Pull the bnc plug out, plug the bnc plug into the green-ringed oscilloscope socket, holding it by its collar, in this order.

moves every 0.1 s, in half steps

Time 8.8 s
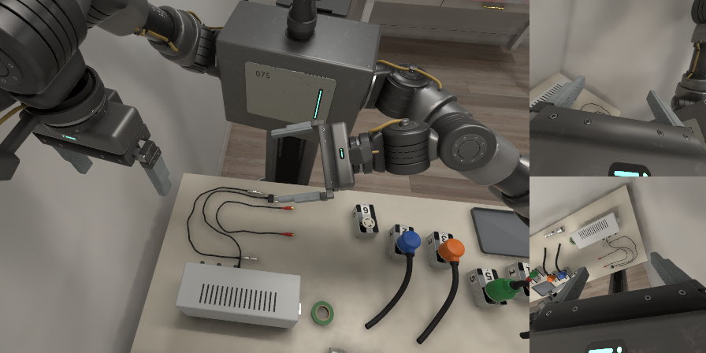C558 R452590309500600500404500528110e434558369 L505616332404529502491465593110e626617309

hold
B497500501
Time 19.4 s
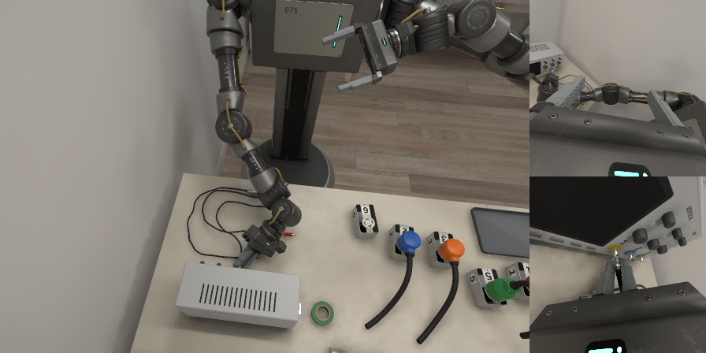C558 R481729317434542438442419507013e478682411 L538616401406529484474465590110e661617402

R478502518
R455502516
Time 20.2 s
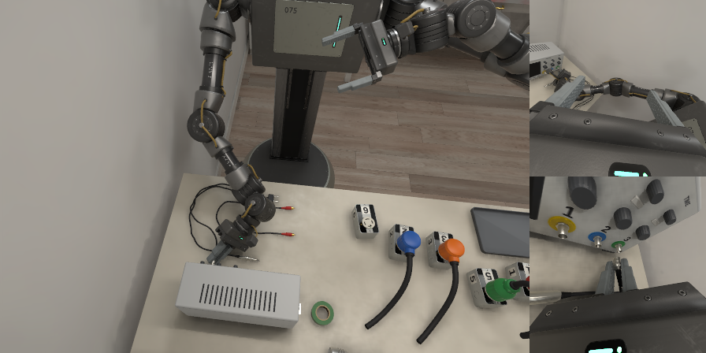C558 R461730321433542438442419507013e456684413 L538616401406529484474465590110e661617402

R485500489
R493500489
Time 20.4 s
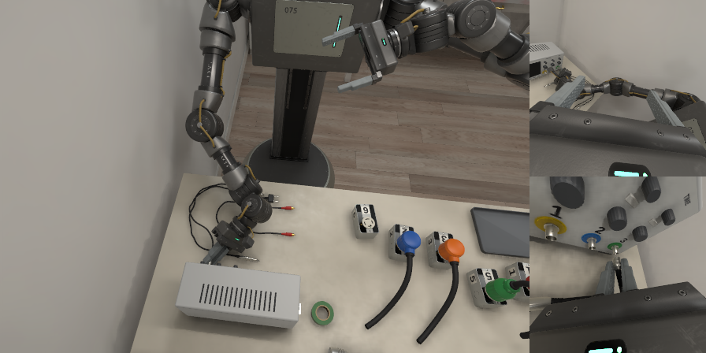C558 R459729320433542438442419507013e456684413 L538616401406529484474465590110e661617402

R499500492
hold
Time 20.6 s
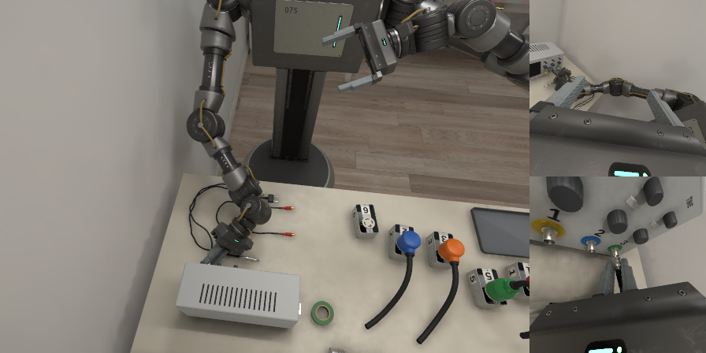C558 R459730319433542438442418507013e457684413 L538616401406529484474465590110e661617402

hold
R500498500
R500498498
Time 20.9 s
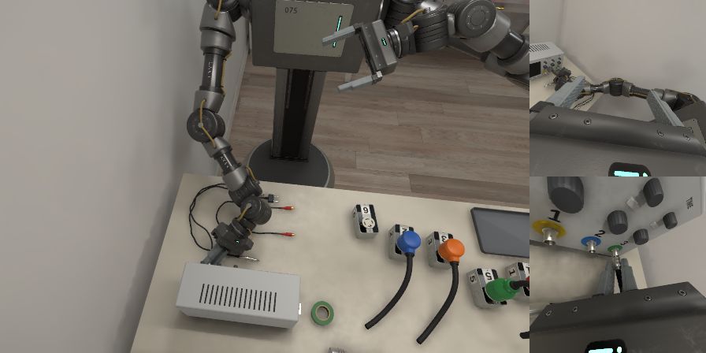C558 R459730319433542438442419507013e457684413 L538616401406529484474465590110e661617402

R499500494
R499500492
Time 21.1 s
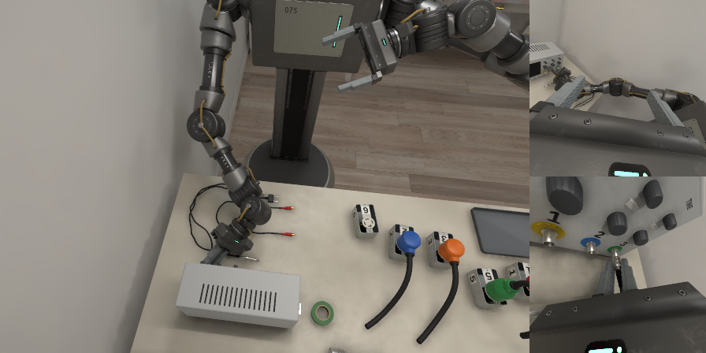C558 R459729318433542438442419507013e457683413 L538616401406529484474465590110e661617402

hold
hold
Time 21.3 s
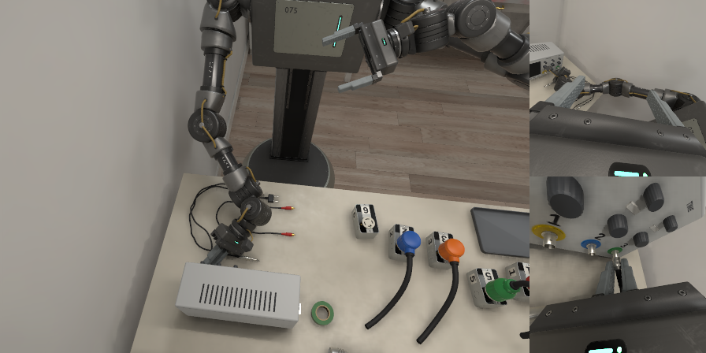C558 R459729318433542438442418507013e458683413 L538616401406529484474465590110e661617402

hold
R499500494
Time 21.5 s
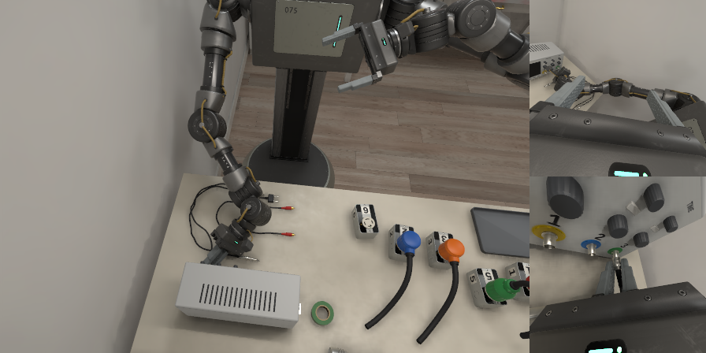C558 R459729318433542438442419507013e458683413 L538616401406529484474465590110e661617402

R499500490
R499500486
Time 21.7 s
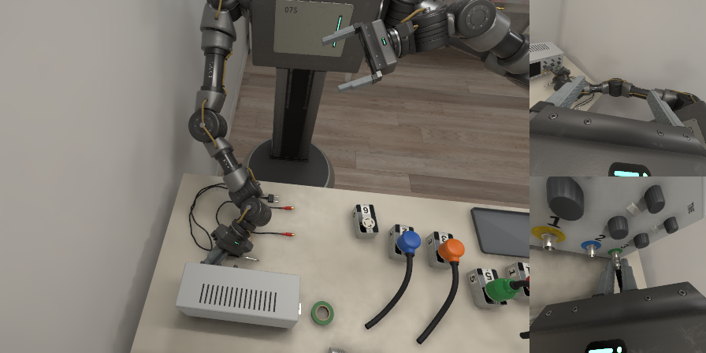C558 R459729318433542439443418507013e458683413 L538616401406529484474465590110e661617402

R498500484
R496500480
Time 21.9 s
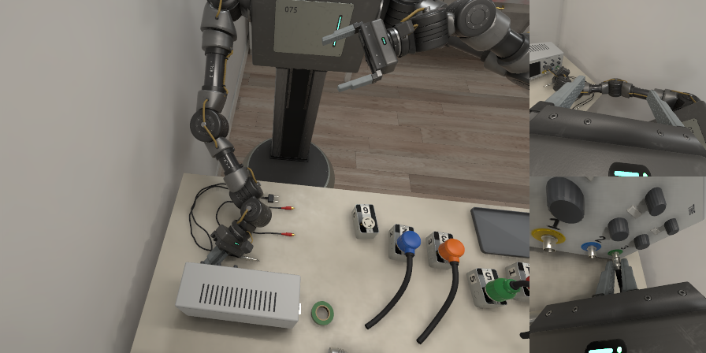C558 R459729317433542439443418507013e460683413 L538616401406529484474465590110e661617402

R496500480
hold
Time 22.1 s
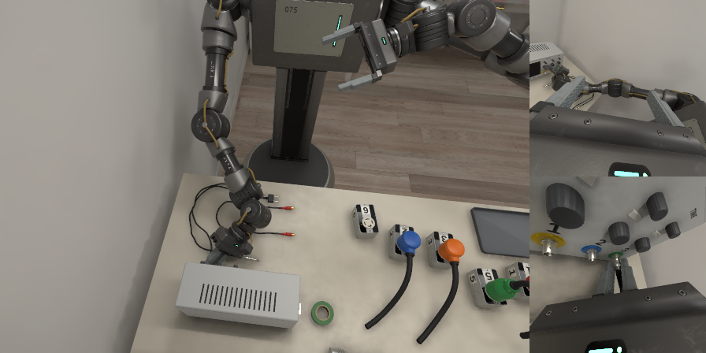C558 R458729316433542439443418507013e461683412 L538616401406529483474465590110e661617402

hold
hold
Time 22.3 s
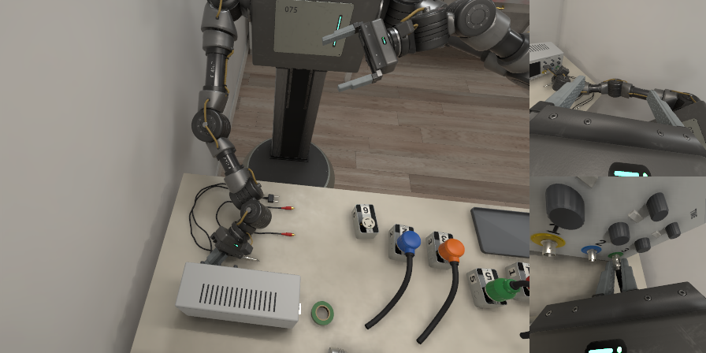C558 R458729316433542439443418507013e461683412 L538616401406529483474465590110e661617402

R499500488
hold
R499500488497498494500
R499502490496498484500
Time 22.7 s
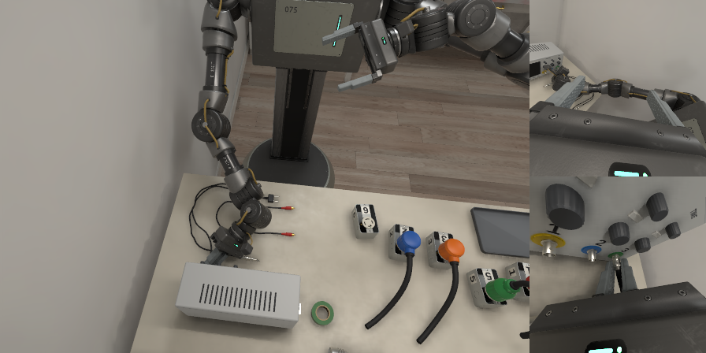C558 R458729316433542439442418507013e460683412 L538616401406529483474465590110e661617402

R501502492495498472500
R501502494494498464500
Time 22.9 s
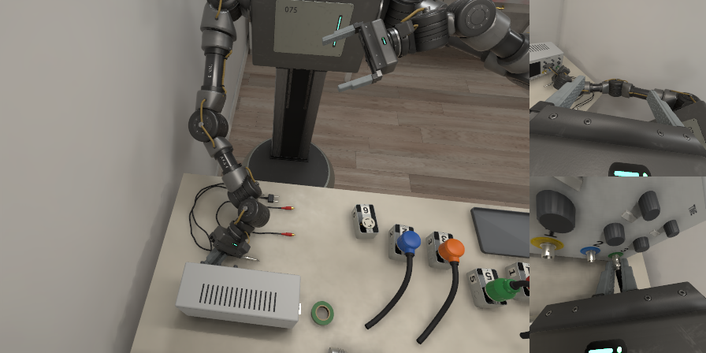C558 R459730316437548439435424508013e457684414 L538616401406529484474465590110e661617402

R502502496494498460500
R504502496492498459500
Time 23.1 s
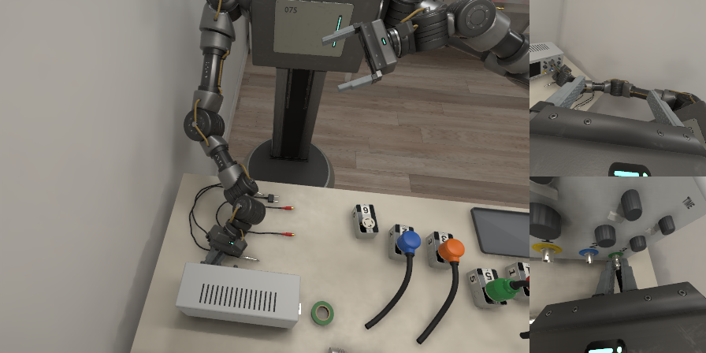C558 R459730316442553438428431508013e454686416 L538616401406529484474465590110e661617402

R504502496492500457500
R503502494494500458500
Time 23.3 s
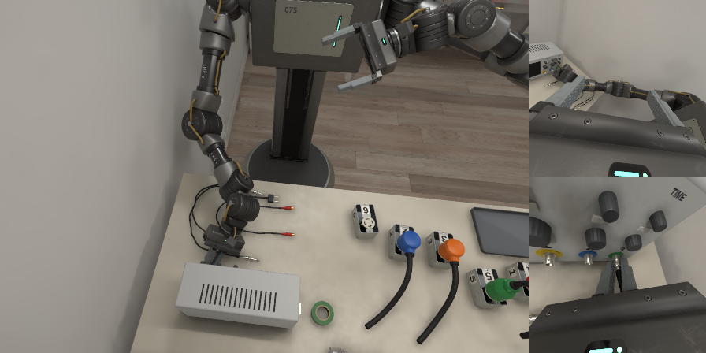C558 R459730316453561436417446510013e452690419 L538616401406529484474465590110e661617402

R503502494494500458500
R503502494492500459500
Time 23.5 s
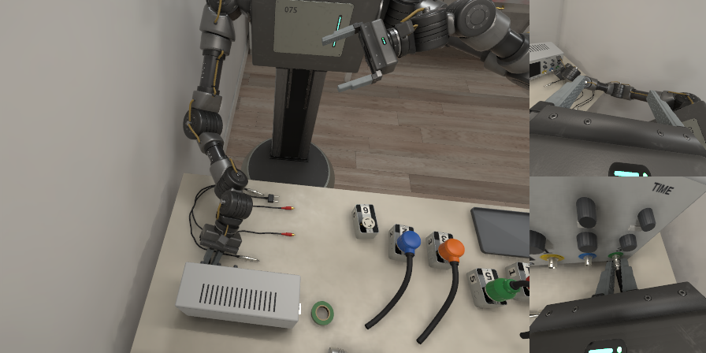C558 R459730316462566436410459511013e452693423 L538616401406529483474465590110e661617402

R503502494492500459500
R503500494492500459500
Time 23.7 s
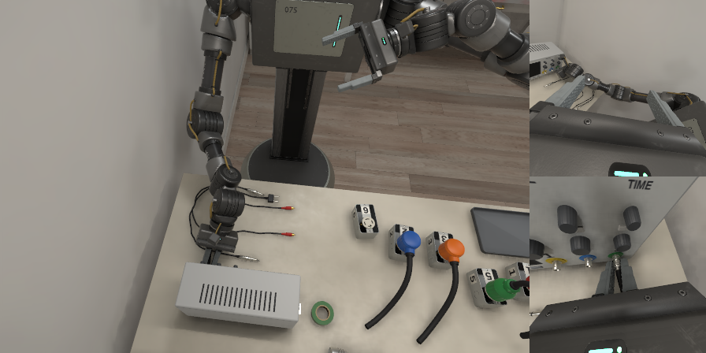C558 R459730316472570434405472512013e453696426 L538616401406529484474465590110e661617402

R503500494494500458500
R503500494494500458500
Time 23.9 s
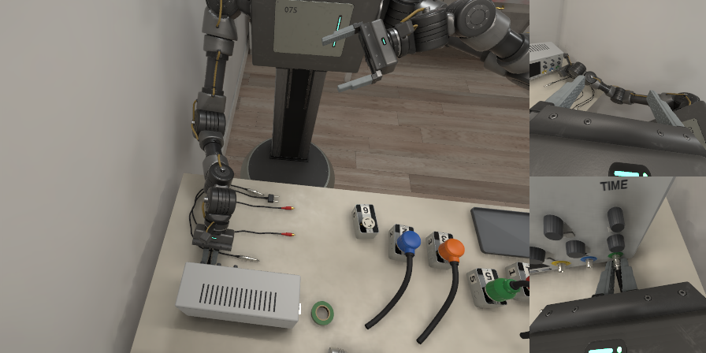C558 R459730316482572433402486512013e456699429 L538616401406529483474465590110e661617402

R504500496492500459500
R504500496492500459500e531510507
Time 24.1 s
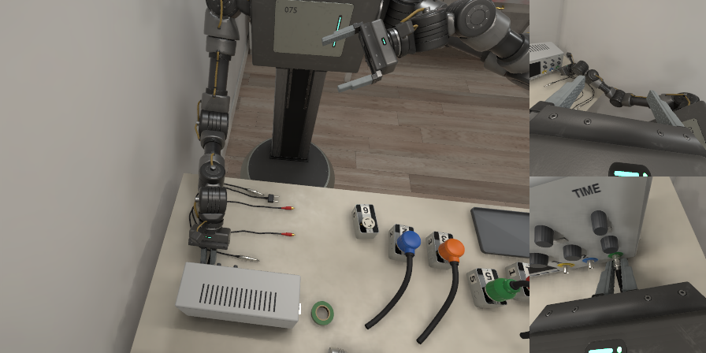C558 R460730316490573432401497512013e459701430 L538616401406529483474465590110e661617402

R504500496492500459500
R504500496494500458500
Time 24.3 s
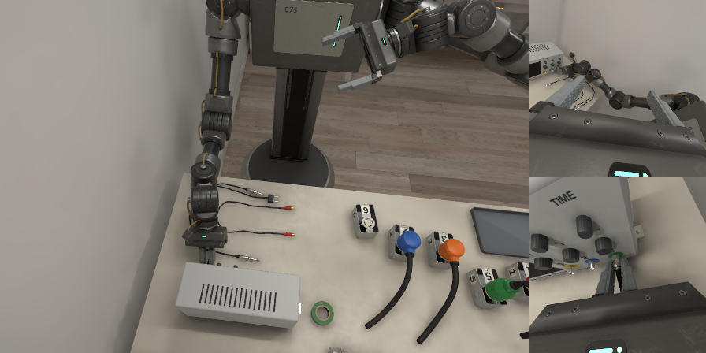C558 R460730316503571430402515511013e462702431 L538616401406529484474465590110e661617402

R503500494494500458500
R503500494494502458500
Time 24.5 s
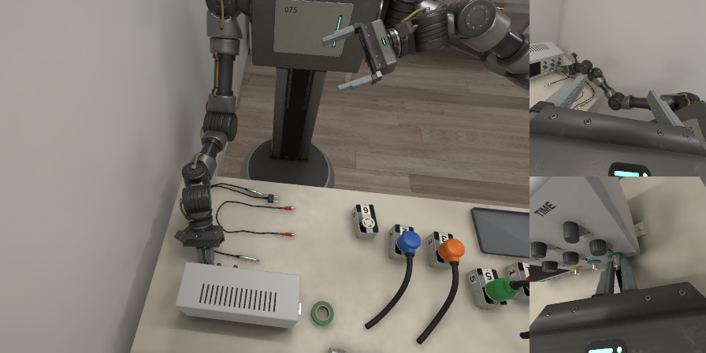C558 R460730316513569429405529511013e465701430 L538616401406529483474465590110e661617402

R503498494494502458500
R503498494494502458500
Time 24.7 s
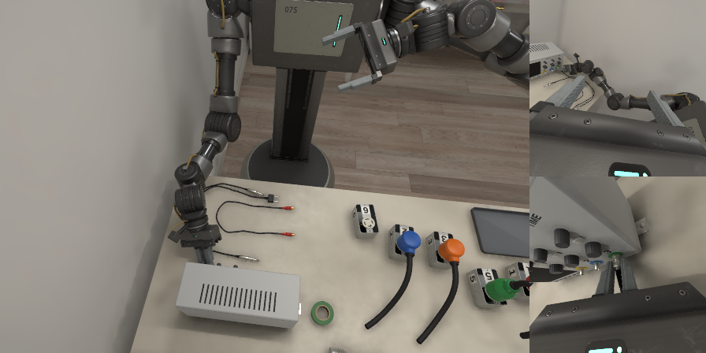C558 R460730316520566428409539511013e467700428 L538616401406529483474465590110e661617402

R503498494494500460500
R503498494495500466500
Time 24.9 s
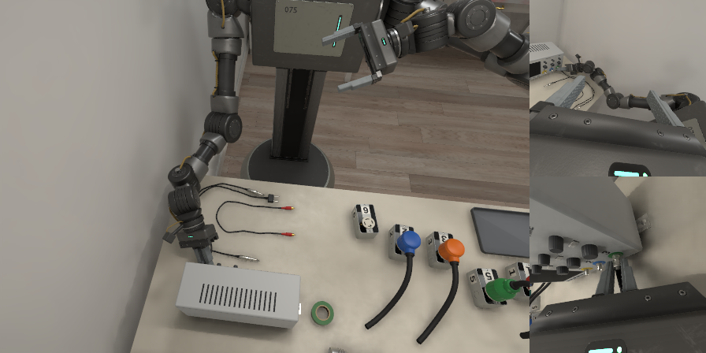C558 R461730316529562427415552510013e467699426 L538616401406529484474465590110e661617402

R502498498496500476500
R502500502
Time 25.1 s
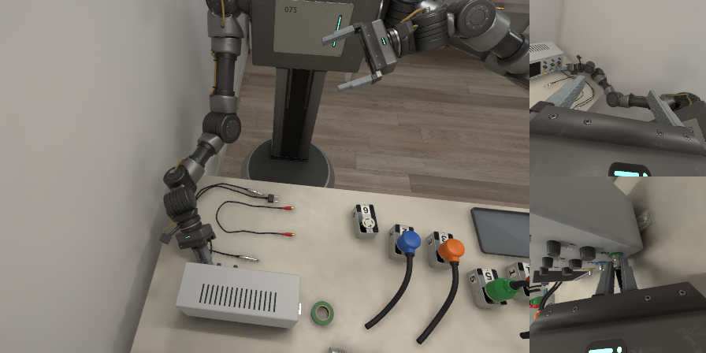C558 R461730316537556426422562509013e466698425 L538616401406529484474465590110e661617402

R503500508
R503500512
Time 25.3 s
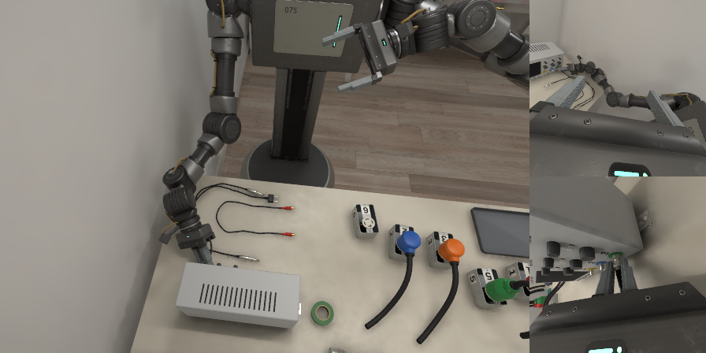C558 R461730316537555426423563509013e466698425 L538616400406529483473465590110e661617402

R505500512
R505500512
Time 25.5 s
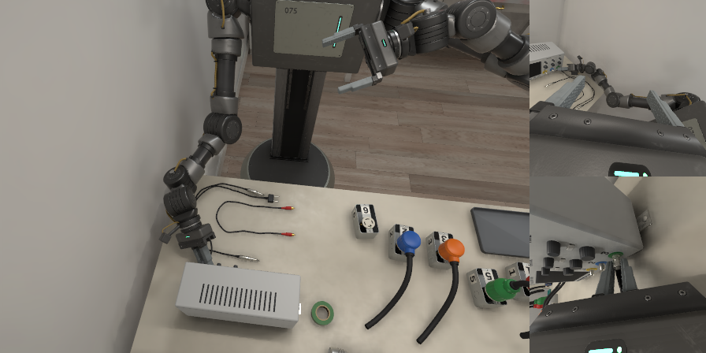C558 R461730316537555425423563509013e467698426 L538616400406529484473465590110e661617402

hold
hold
R505500506502498498519
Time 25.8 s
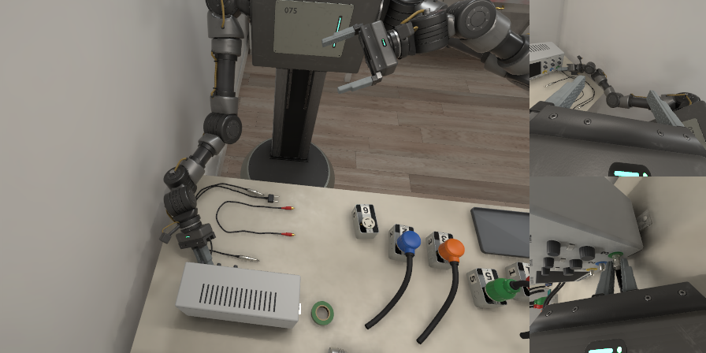C558 R461730316537555425423563509013e467698426 L538616400406529484473465590110e661617402

R502500500
hold
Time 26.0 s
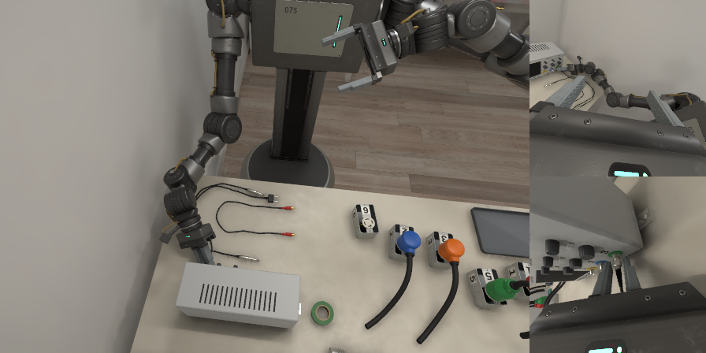C558 R461730316537555425424564509027e467698425 L538616401406529484474465590110e661617402

hold
R496498504
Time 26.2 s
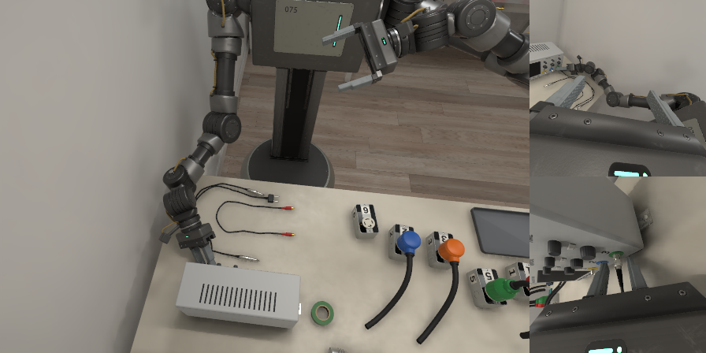C558 R461729316538555425424564509032e466698425 L538616401406529484474465590110e661617402

R493492511500500502500
R490482525501500508500
